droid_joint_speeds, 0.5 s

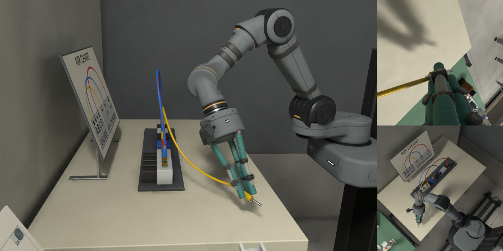R joints -17 3 28 107 16 75 53, 458 275 67, -32 48 -82, -95 -20 25, 17. Torso joints 683. Camera 680 992 442, -10 -95 -28, -99 10 3

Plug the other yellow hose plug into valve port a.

[-0.10, -0.05, -0.37, -0.31, -0.86, 0.11, 0.50, 1.00, 0.000]
